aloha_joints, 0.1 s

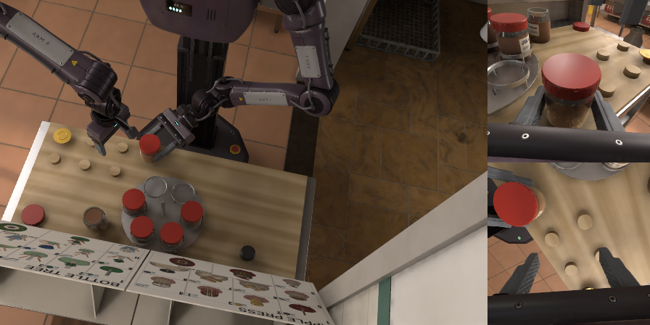R joints 97 43 -119 121 -67 -8 99, 366 -161 1021, 0 0 -100, 91 -40 0, 78. L joints 23 30 -109 99 54 -17 -150, 328 -70 930, 71 -61 -34, -65 -76 0, 56. Torso joints 900. Base. Camera 948 139 2227, -44 4 -90, -16 98 13
[0.401, 0.524, -1.907, 1.724, 0.937, -0.298, -2.610, 0.51, 1.693, 0.747, -2.071, 2.117, -1.163, -0.137, 1.735, 0.71, 0.900, 0.000, 0.000, 0.000]

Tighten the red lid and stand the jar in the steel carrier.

[0.398, 0.522, -1.908, 1.716, 0.938, -0.293, -2.607, 0.40, 1.643, 0.596, -2.040, 2.111, -1.168, -0.166, 1.866, 0.66, 0.901, 0.000, 0.000, 0.000]
